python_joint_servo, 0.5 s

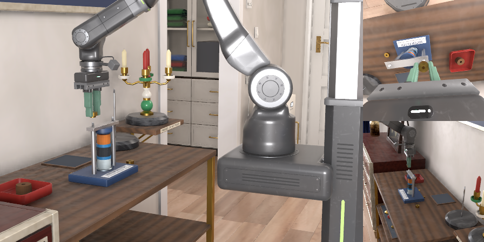R joints -17 39 82 0 58 -158, 590 92 216, -1 0 -100, 8 100 0, 25. Torso joints 438. Base. Camera -297 1435 476, 40 -90 -18, -91 -41 0
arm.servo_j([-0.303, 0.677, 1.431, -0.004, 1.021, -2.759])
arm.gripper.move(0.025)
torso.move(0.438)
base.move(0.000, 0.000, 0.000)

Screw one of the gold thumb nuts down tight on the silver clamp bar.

arm.servo_j([-0.302, 0.689, 1.441, -0.001, 0.992, -2.776])
arm.gripper.move(0.000)
